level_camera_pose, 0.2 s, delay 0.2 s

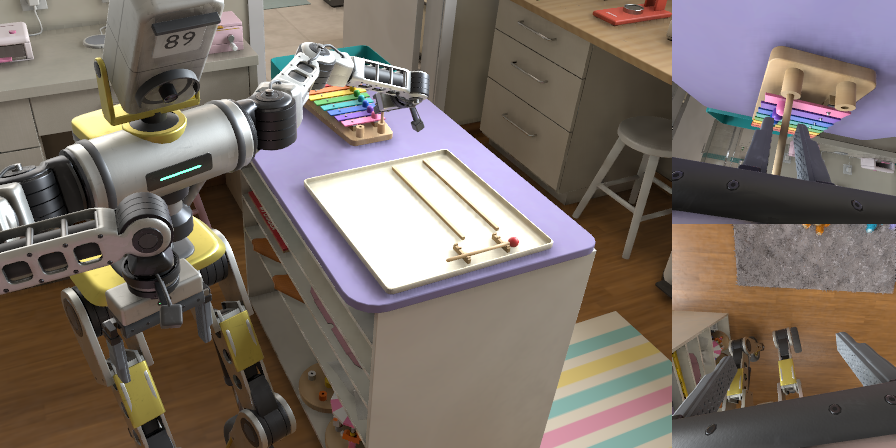R -215 701 692, 0 100 0, -77 0 -63, 110. L 143 847 1742, -31 63 71, -92 0 -40, 24. Base. Camera 1719, 1 58 82, 100 -2 0
R446675423500600500423500437110 L536712686469563571408500460024 B500500500

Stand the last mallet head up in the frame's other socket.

L537710684
